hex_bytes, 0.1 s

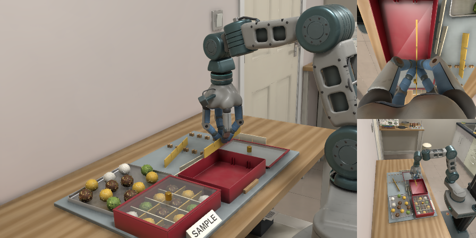R 110 399 1067, 2 100 4, -15 -4 99, 4, tips 0 -11 156, 12 0 156, 0 12 156, -11 0 157. Base. Camera 520, -1 30 95, 100 5 0

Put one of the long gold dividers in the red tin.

7F16F282C7F57F5811FFF800800800800800800800800800800800800800800800
